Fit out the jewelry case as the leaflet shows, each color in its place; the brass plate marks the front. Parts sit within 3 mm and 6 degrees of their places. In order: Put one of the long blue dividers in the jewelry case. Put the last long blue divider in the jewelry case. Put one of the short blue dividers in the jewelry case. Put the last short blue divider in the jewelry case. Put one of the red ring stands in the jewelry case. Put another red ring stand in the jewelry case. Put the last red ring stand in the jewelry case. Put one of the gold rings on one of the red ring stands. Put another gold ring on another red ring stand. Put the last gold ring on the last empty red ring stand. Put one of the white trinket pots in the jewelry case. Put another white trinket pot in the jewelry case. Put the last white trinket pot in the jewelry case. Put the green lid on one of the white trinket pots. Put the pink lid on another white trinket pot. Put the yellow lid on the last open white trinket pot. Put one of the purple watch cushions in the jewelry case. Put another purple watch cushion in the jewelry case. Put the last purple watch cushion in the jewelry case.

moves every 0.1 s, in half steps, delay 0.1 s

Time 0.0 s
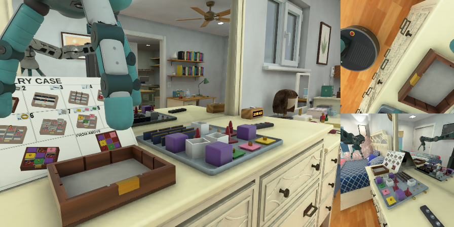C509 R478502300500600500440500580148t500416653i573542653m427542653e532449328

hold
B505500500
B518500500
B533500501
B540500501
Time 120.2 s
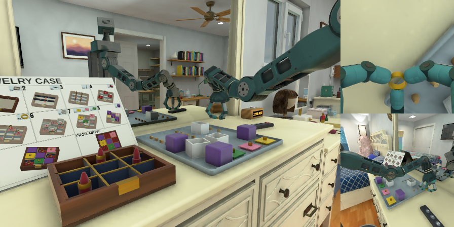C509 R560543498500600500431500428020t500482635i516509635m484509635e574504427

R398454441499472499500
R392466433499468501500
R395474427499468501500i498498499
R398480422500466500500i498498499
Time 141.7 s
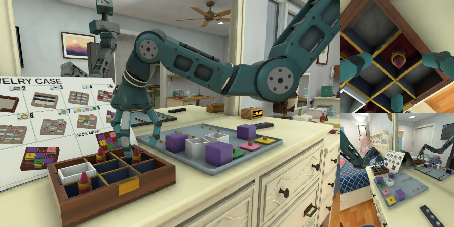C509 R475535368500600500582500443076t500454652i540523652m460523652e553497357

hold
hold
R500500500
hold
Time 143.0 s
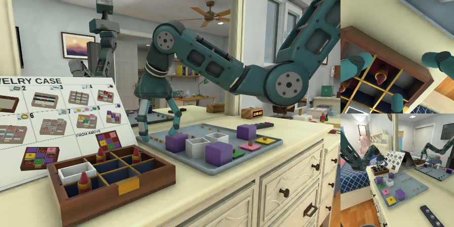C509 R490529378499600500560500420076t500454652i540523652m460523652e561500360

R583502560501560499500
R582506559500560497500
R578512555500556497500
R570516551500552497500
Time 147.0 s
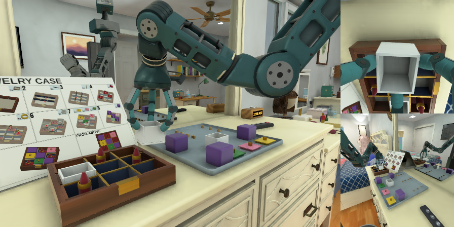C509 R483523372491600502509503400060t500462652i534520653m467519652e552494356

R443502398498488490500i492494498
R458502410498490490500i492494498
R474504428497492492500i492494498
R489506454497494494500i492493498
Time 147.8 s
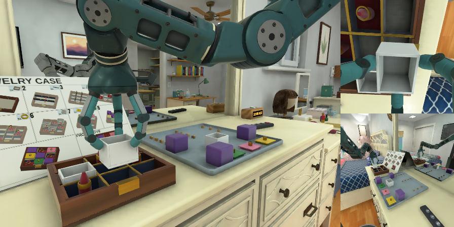C509 R471525346500600500519500402060t500462652i534520653m467519652e538480343

Ri493493497m506496498
Ri493493497m506496498
R501508501i493493498
R501518501499498499500i493493498m506496499
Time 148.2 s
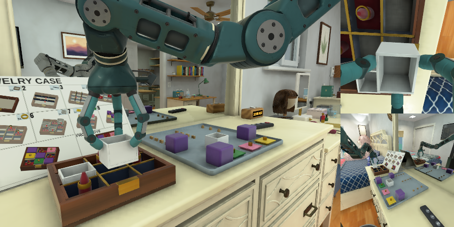C509 R471525346500600500519500402060t500462652i534519652m467519652e538480343

R500526503i493493498m506496499
R499528501i493493498m506496499
R500528500i493493498
R501524499i493493498m506496498
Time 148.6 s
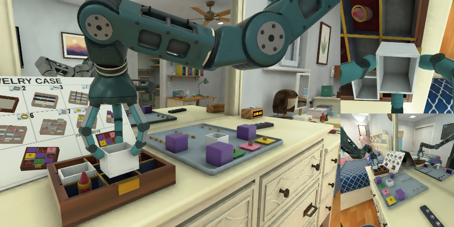C509 R471531347501600499520499402060t500462652i534520652m467519652e538480343

R501522499i493493498m506496498
R500524500i493493498m506496498
R500528500i493493498m505496499
R500528500i493493498m505496499
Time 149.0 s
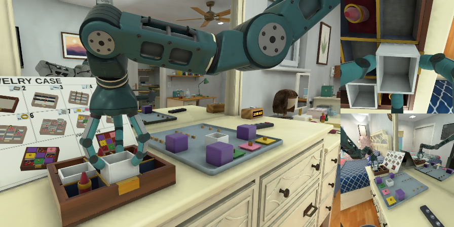C509 R471536347501600499520499402060t500462652i534520652m467519652e539481343

R500522500i493493498m505496499
R500516500i493493498m505496498
R500512500i493492498m505496498
R500508500i493492498m505496499
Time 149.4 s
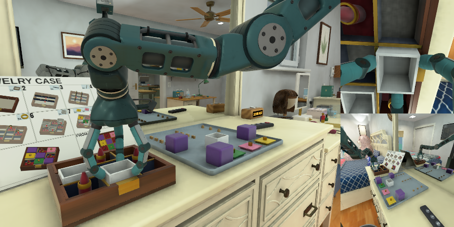C509 R471541347501600499520499402060t500462652i534520652m467519652e539481343

Ri493492498m505496499
Ri493492498m505496499
Ri493492498m505496499
Ri493492498m505496499
Rt500505499i495494499m504497499
Rt500502500i498498500m501499500
R500498500t500499500i501500500m499500500
R500496500t500499500i501501500m499501500
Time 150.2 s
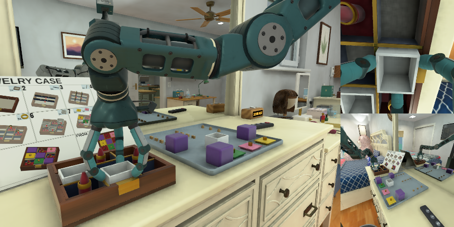C509 R471541347501600499520499402061t500461652i534520652m467519652e539481343

R500492500t500498500i502501500m498501500
R501484501t500498500i502501500m498501500
R503476503t500497500i502501500m497502500
R510470510t500497500i502501500
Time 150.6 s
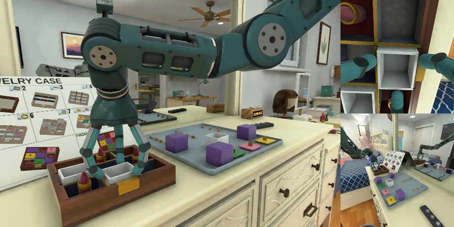C509 R471539347501600499520499402066t500459653i536521652m465520652e539481344

R523470522500498500500m497501500
R543474544501494499500t500497500i502501500m497502500
R564478566501492499500t500498500i502501500
R580484582500492500500
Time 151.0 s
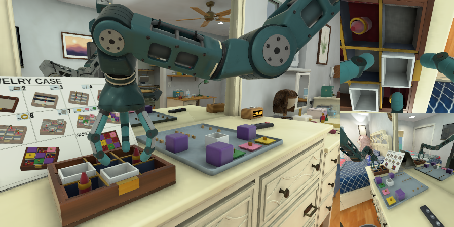C509 R476533351501600500522499402071t500456653i538522652m462522652e543486346

R585488587500494500500
R588494590500494500500
R588496590
R591500590
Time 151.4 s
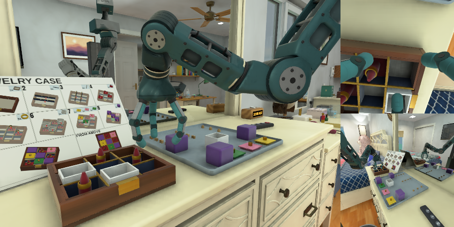C509 R493531369500600499527499404074t500455653i539522652m461523652e558498355

R590500589
R588502590501502499500
R587502589501504499500
R588504590501506499500
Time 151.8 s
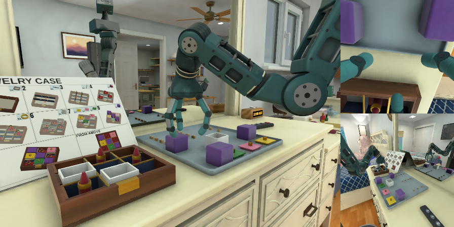C509 R514531390500600499526499404074t500455653i539523652m461523652e576506363

R587506589501508499500
R581510583501508501500
R572514575501508501500
R559518559501508499500
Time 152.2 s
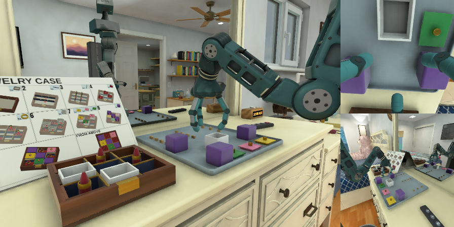C509 R529532406500600499522499402074t500455653i539523652m461523652e584509365

R543522544501506499500
R526522525
R512520511
hold
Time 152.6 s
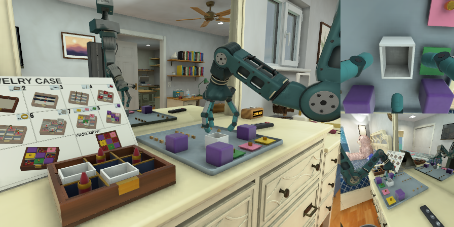C509 R539536416500600500518500402074t500455653i539523652m461523652e591510365

R500504500
hold
hold
R499512499
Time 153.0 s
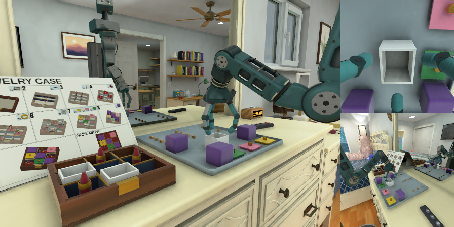C509 R539537416500600500518500402074t500455653i539523652m461523652e591510365

R499524499
R500526497
R500520500t500503500i498499500m502499500
R500514500t500505500i496498500m504498500
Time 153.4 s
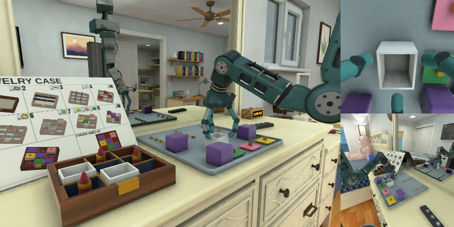C509 R539542416500600500518500402074t500455653i539523652m461523652e592510364

R500510500t500505500
Rt500505500i496498500m504498500
R500502500t500505500i496498500m504498500
Rt500505500i496498500m504498500
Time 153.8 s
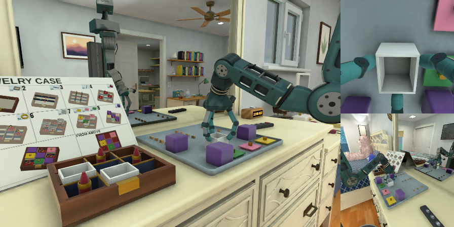C509 R539543416500600500518500402064t500461653i535520652m465520652e593510364

Rt500499500i501500500m504498500
Rt500503499i497498499
Rt500507498i492495498m507496498
Rt500509498i490494498m507496498
hold
R500498500
R500490500
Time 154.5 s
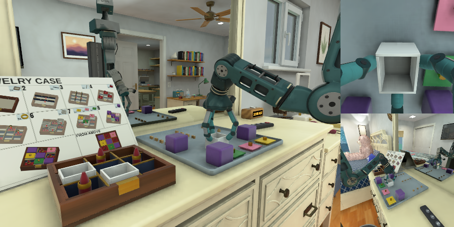C509 R539543416500600500518500402060t500462652i534520652m468519652e593510364

R500476500
R496454499
R487436496
R466426487500498500500
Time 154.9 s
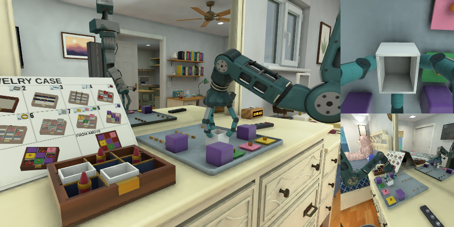C509 R539539416500600500518500402060t500462652i534520652m468519652e591510365

R444424474500496500500
R419434464501494499500
R399448453500494497500
R387466447499496499500
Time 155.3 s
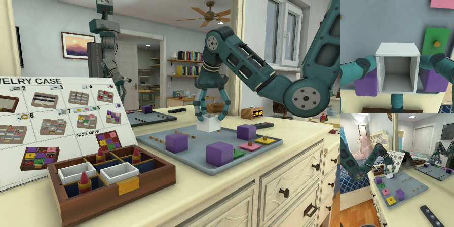C509 R528524411500600501520501402060t500462652i534520652m468519652e579507369

R386478446
R384490445
R383496446i492494498
R383500446500504503500i492494498
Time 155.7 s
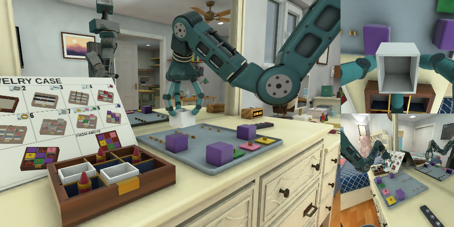C509 R501519398501600500522500402060t500462652i534520652m468519652e556496367

R384504447500506503500i492494498
R390508450499506501500i492494498
R399512453499508501500i492493498
R417518462500508503500i492493498
